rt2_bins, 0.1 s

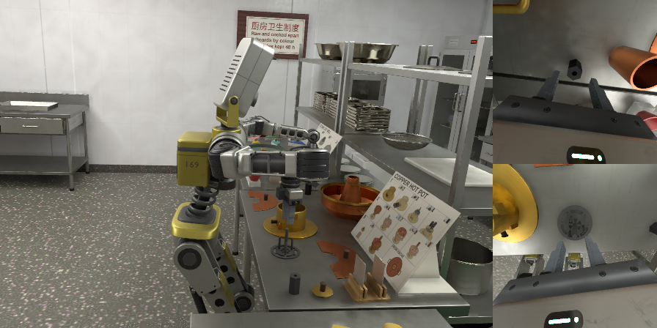R 268 -111 130, 0 0 -100, 28 -96 0, 38. L 434 524 93, 0 -1 -100, -100 -2 0, 56. Base. Camera 110 -1441 690, 0 96 -27, 100 1 5

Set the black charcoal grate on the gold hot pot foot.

0 128 128 123 128 128 128 166 128 128 128 128 128 128 125 128 128 128
